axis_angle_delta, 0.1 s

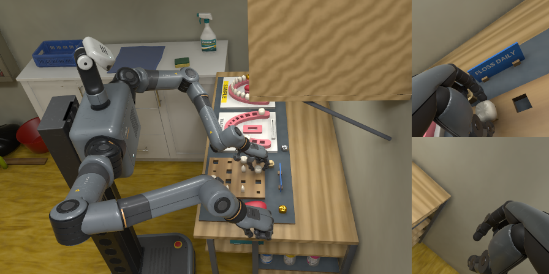R 540 -429 330, 0 -1 -100, 100 -1 0, 13, tips 17 26 123, 25 66 125, 6 44 75, -13 40 67. L 599 67 49, 1 -1 -100, -99 -11 -1, 19, tips 17 -21 124, 26 -70 125, 6 -44 75, -13 -40 67. Camera 473 -1008 1270, -6 73 -69, 100 -1 -9

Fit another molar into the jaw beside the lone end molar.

right position: 0.0 0.0 0.0; rotation: -0.62 0.79 -0.03 0.1; gripper: 1.3; thumb: 0.0 -0.1 0.0; index: 0.0 0.0 0.0; middle: 0.0 -0.1 0.0; ring: 0.0 0.0 0.0
left position: 0.0 0.0 0.0; gripper: 1.4; thumb: 0.0 -0.4 0.0; index: 0.0 0.4 0.0; middle: 0.0 0.0 -0.1; ring: 0.0 0.0 -0.1
